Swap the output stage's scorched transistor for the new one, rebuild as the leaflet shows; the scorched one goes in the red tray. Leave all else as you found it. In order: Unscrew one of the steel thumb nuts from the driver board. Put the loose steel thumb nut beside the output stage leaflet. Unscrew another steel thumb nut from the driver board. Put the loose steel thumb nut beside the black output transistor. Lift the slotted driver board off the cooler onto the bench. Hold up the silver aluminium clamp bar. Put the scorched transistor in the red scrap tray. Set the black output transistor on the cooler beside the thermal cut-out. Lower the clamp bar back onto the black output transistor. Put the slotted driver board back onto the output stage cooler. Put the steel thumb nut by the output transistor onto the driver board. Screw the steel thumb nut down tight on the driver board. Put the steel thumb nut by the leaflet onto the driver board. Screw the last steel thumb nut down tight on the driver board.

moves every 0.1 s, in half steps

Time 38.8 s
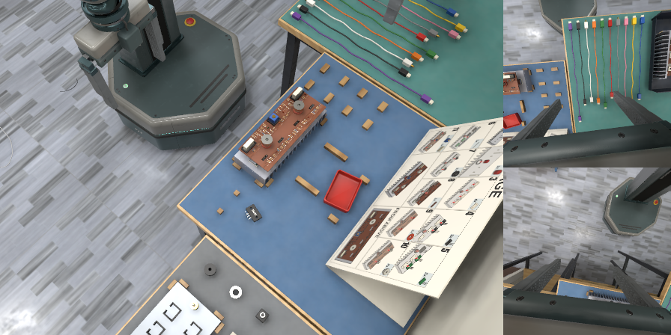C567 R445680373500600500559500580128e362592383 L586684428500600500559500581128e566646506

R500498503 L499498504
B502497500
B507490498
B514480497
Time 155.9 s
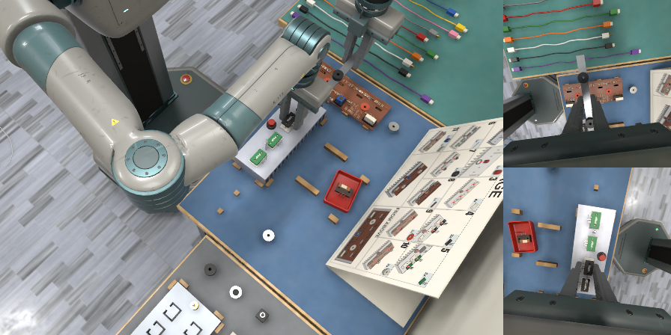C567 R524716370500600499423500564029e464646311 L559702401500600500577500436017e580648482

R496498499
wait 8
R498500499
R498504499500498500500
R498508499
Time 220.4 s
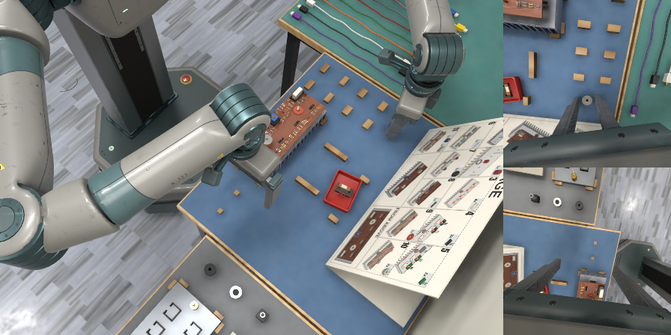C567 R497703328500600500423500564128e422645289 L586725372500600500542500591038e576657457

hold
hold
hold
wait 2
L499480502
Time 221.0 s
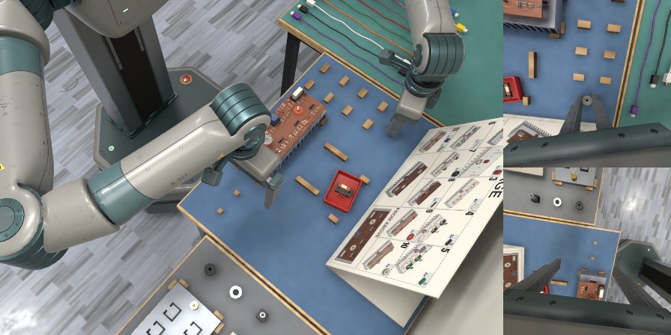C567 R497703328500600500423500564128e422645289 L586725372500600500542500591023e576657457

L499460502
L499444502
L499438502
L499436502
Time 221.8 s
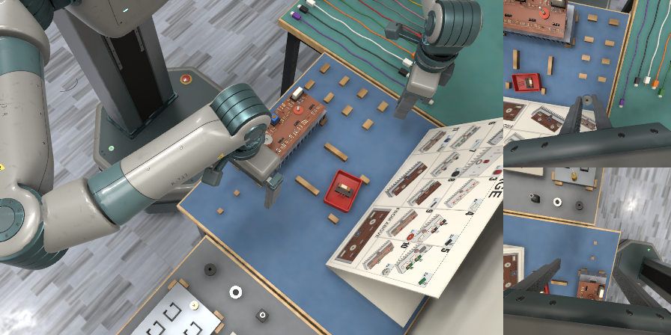C567 R497703328500600500423500564128e422645289 L583704372500600500535500594023e576648457

L400446511500468500500e500474500
L375464513500470500500e498488493
L364478514500472503500e498494490
L361490514500474503500
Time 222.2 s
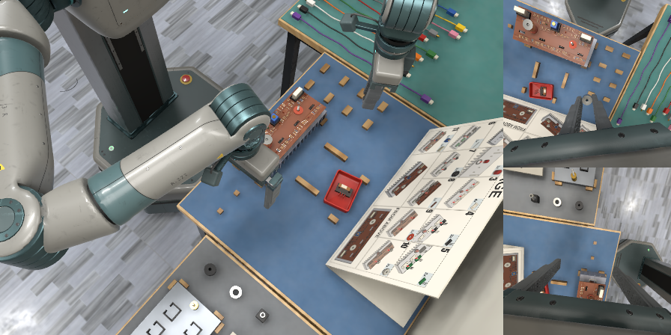C567 R497702328500600500423500564128e422646289 L561698374501600499517500598023e576644457

L361496514500472503500
L362506515500474503500
L369512513500474503500
L400520511500476503500
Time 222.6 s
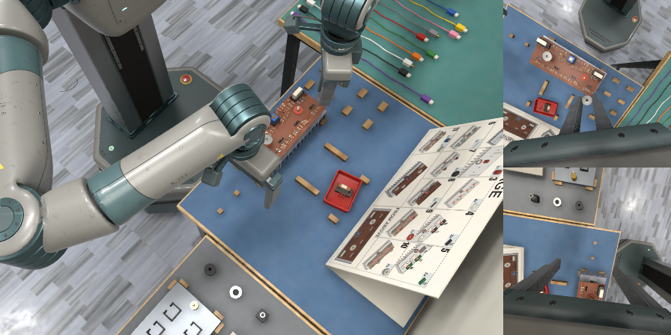C567 R497703328500600500423499564128e422645289 L540699376501600499503501600023e575644452

L434526507500480503500
L468522504500486503500
hold
hold
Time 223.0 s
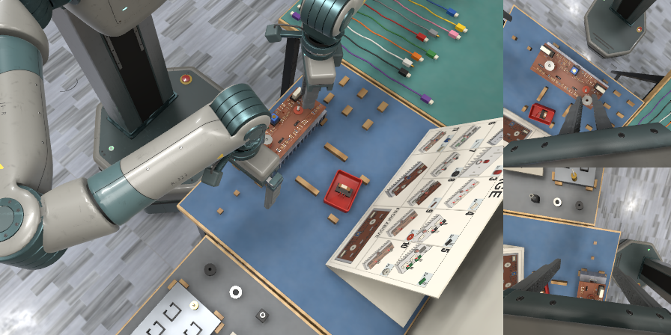C567 R497703328500600500423500564128e422645289 L532703376500600500493500600023e574647449

hold
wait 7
L496498502
L492498501
L487498500
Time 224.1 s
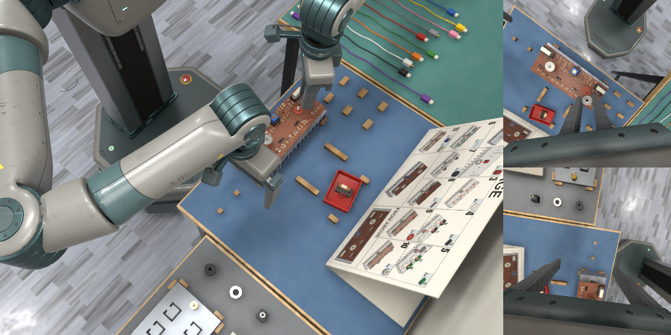C567 R497703328500600500423500564128e422645289 L531703376500600500493500600023e574647449

L484498500501500498500
L484500500
L486500501
L489502501
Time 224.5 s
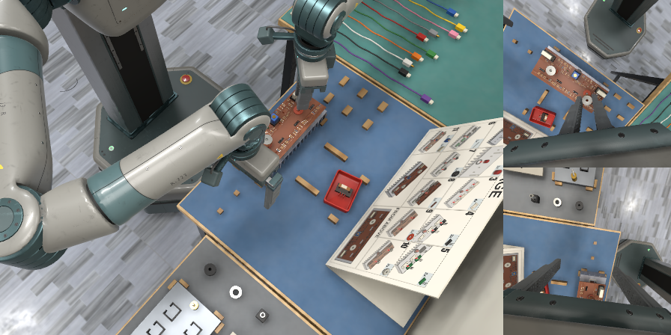C567 R497703328500600500423500564128e422645289 L529703376501600500493500600023e573647447

L493506502
L496510502
L497512503
L499512502
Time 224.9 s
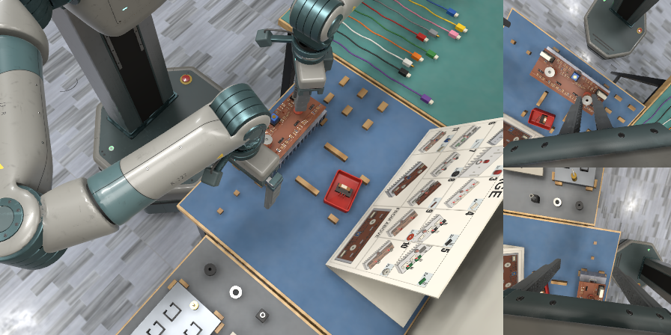C567 R497703328500600500423500564128e422645289 L528705376501600500493500600023e573648447

L499512502
L499510502
L499510502
L500510503
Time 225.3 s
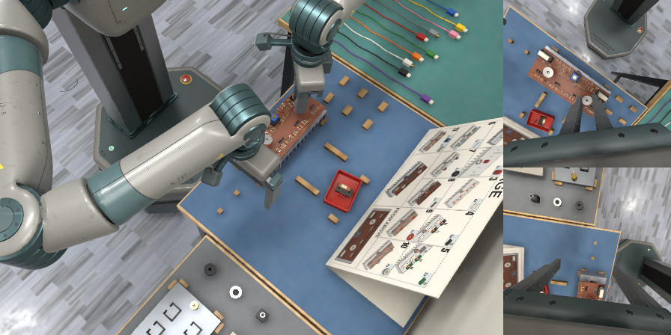C567 R497703328500600500423500564128e422645289 L528707376501600500493500600023e573650447

L500508503
L500506503
L499500502
hold
hold
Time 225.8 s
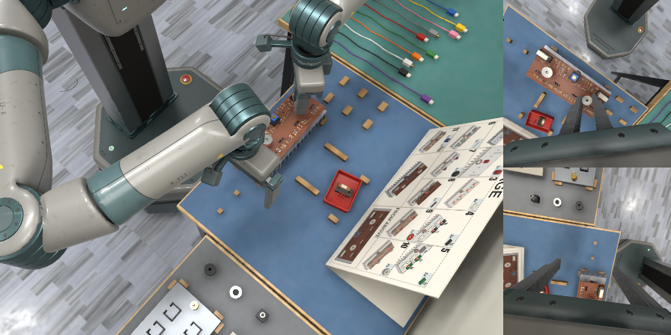C567 R497703328500600500423500564128e422645289 L528708376501600500493500600023e573650447

L499500502500546500500
L499500502500592500500
L499500502500624500500
L499500502502632501500
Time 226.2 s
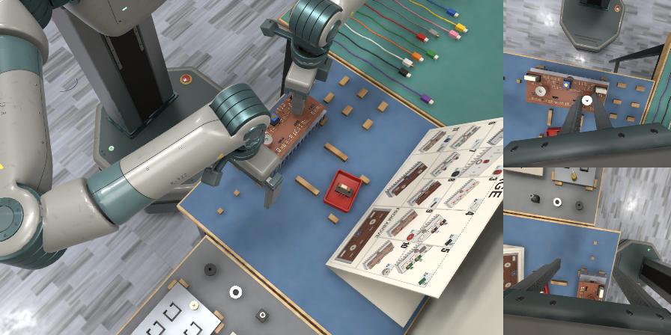C567 R497703328500600500423500564128e422645289 L528708376501600500545500589023e573651447

L499500502502634501500
L499500502500634500500e500498500
L499500502500634500500
L499500502500632500500
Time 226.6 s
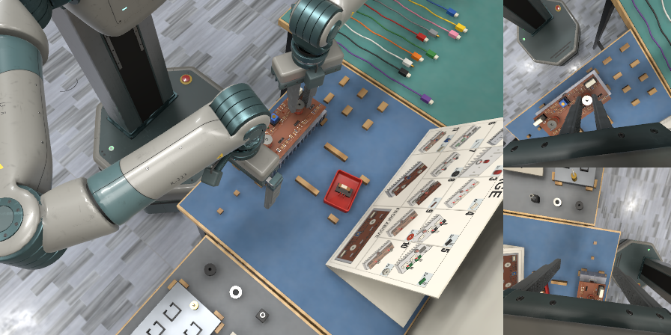C567 R497703328500600500423500564128e422645289 L528708376500600500596500526023e573650447

L499500502500632500500
L499500502500634500500
L499500502500634500500
L499500502500634500500e500498500
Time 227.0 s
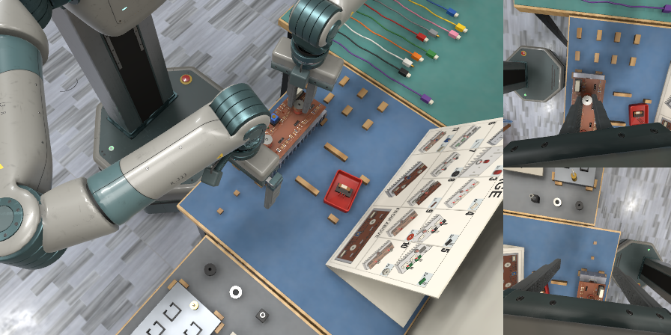C567 R497703328500600500423500564128e422645289 L528708376500600500585500447023e573650447

L499500502502632501500
L499500502502632501500
L499500502502632501500
L499500502500634500500
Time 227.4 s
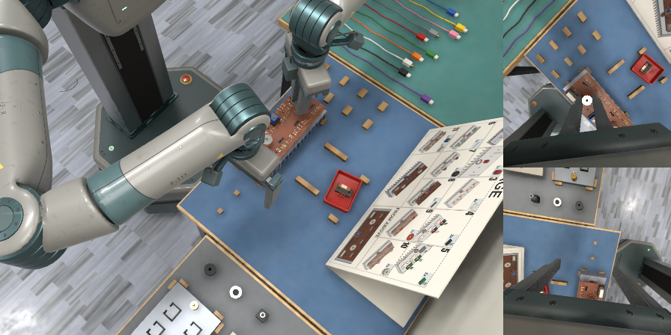C567 R497703328500600500423500564128e422645289 L528708376500600500519500402023e573650447

L499500502500634500500
L499500502500634500500e500498500
L499500502500634500500
L499500502500634500500
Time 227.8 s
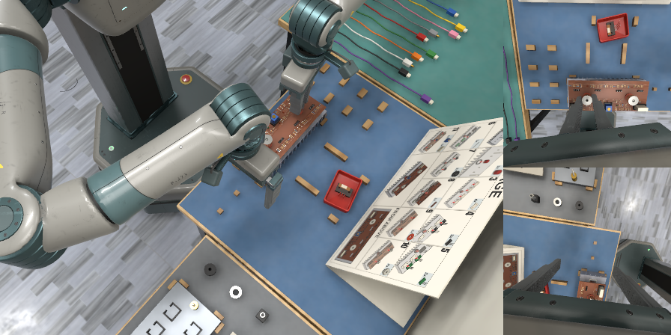C567 R497703328500600500423500564128e422645289 L528708376500600500440500420023e573650447

L499500502500632500500
L499500502500632500500
L499500502500632500500
L499500502500634500500
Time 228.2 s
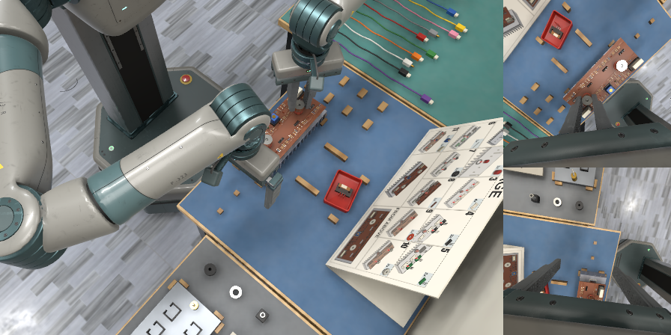C567 R497703328500600500423500564128e422645289 L528708376500600500401500490023e573650447

L499500502500630500500e498494496
L499500502501594498500
L499502502501552498515
L499502502500518500507
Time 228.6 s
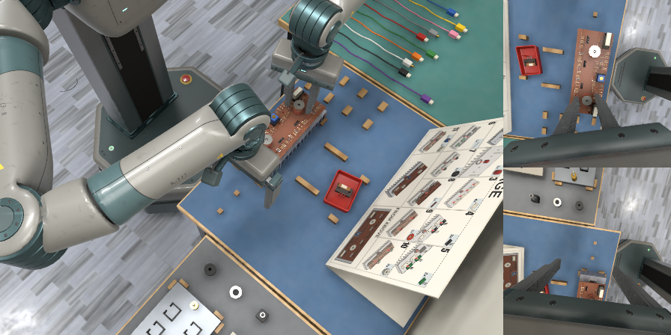C567 R497703328500600500423500564128e422645289 L528709376500600500409500541038e573649447

L499500502500500500500
L500494503500458500500
L499492502500412500500
L500492500500378500500
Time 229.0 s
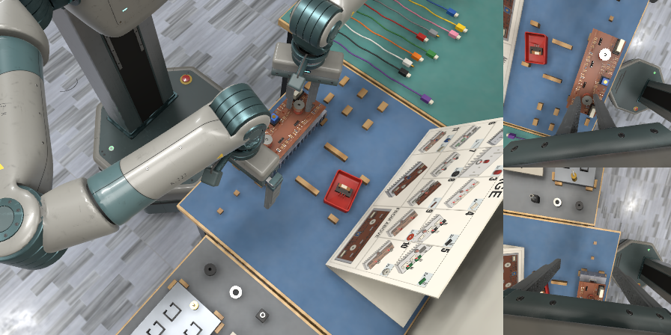C567 R497703328500600500423500564128e422645289 L528708376500600500401500510030e573649447

L499496502500366500500
L500498503498364499500
L500498503498364499500
L499498502500364500500e500500500
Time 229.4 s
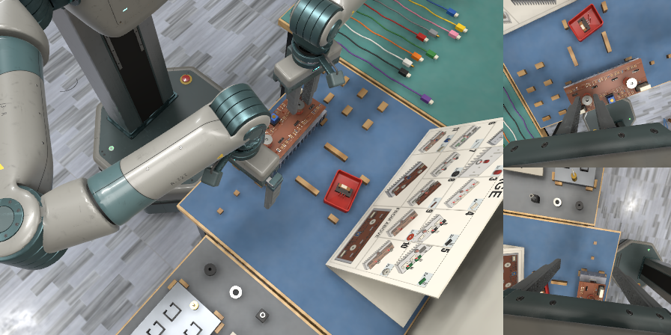C567 R497703328500600500423500564128e422645289 L528708376500600500426500433030e573649447

L499498502500364500500
L499498502500362500500
L499500502501362498500
L499498502500364500500
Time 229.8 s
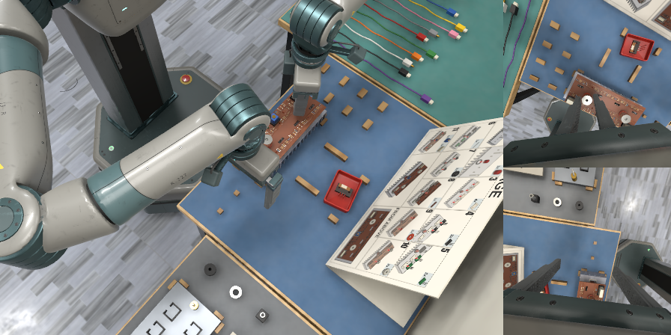C567 R497703328500600500423500564128e422645289 L528708376500600500502500400030e573649447

L499498502500364500500e500500500
L500498503498364499500
L500498503500364500500
L497498503500364500500
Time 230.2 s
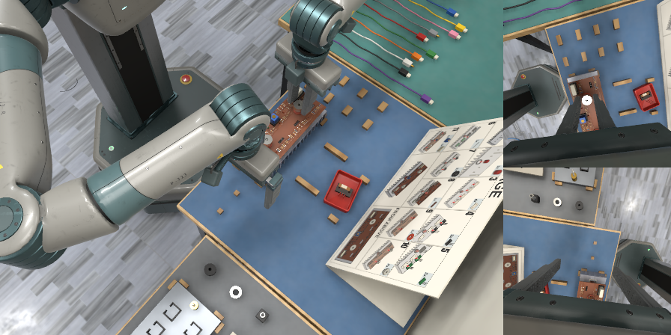C567 R497703328500600500423500564128e422645289 L528708376500600500576500435030e573649447

L499498502500362500500e498502496
L499498502500362500500
L499498502500364500500
L499498502500364500500
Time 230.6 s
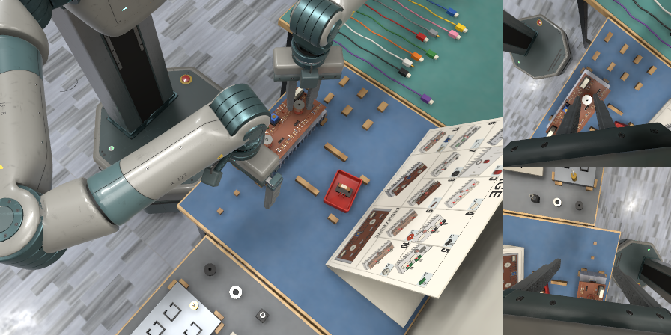C567 R497703328500600500423500564128e422645289 L528708376500600500599500515030e573650447

L499498502500364500500e500500500
L499498502500364500500
L499498502500364500500
L499500504500364500500
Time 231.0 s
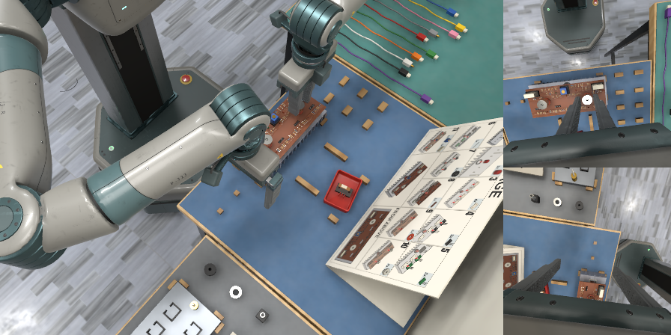C567 R497703328500600500423500564128e422645289 L528708376500600501555500584030e573650447

L500498503498362499500e500498500
L499498502498362499500
L499500502498362499500
L499502502500364500500
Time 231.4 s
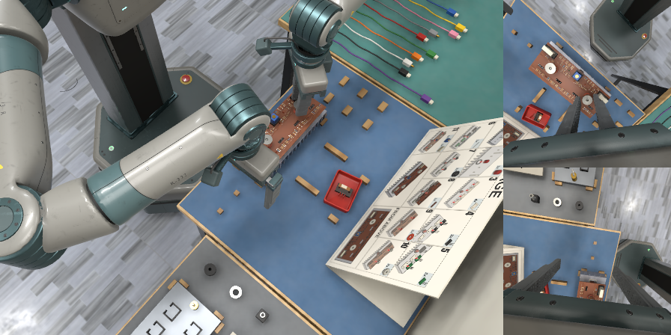C567 R497703328500600500423500564128e422645289 L528708376501600500473500596030e573649447

L499502502500396500500
L499500502500440500469
hold
hold
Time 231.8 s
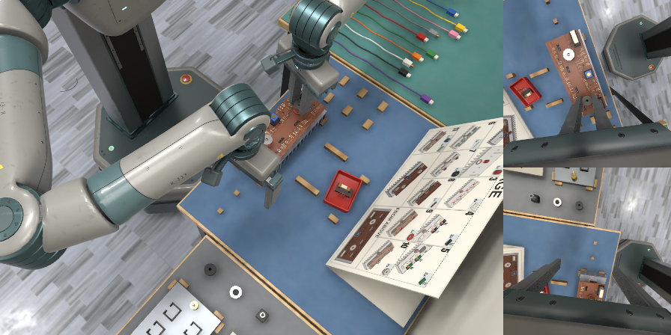C567 R497703328500600500423500564128e422645289 L528708376500600501440500580023e573650447

hold
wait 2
L499498502500546500500
L499498502500594500500e502494501
L499498502499626502500
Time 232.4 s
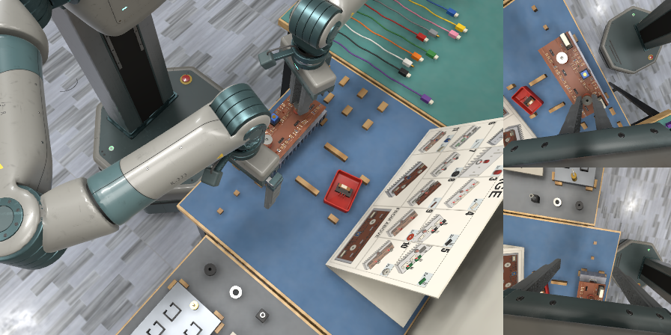C567 R497703328500600500423500564128e422645289 L528708376500600501452500588023e573650447

L499498502500634500500
L499498502500636500500
L499498502500636500500
L499498502500636500500
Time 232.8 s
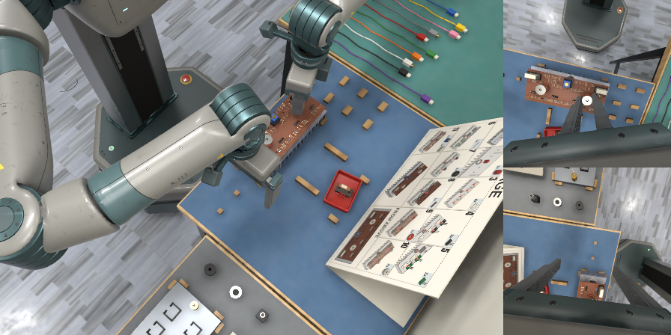C567 R497703328500600500423500564128e422645289 L528708376500600500532500595023e573650447

L499498502502636501500e500500500
L499498502502638501500
L499498502500638500500
L499498502500638500500
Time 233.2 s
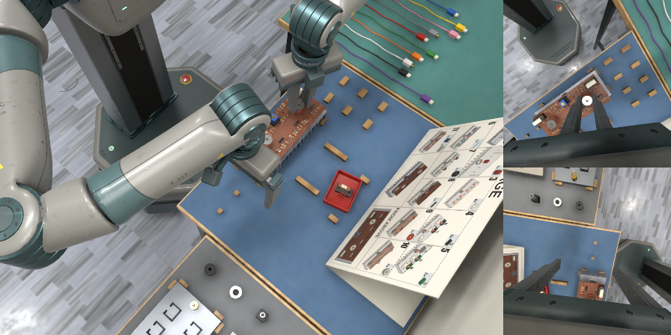C567 R497703328500600500423500564128e422645289 L528708376500600501596500528023e573650447

L499498502500636500500
L499498502500636500500e500498500
L499498502500636500500
L499498502500636500500
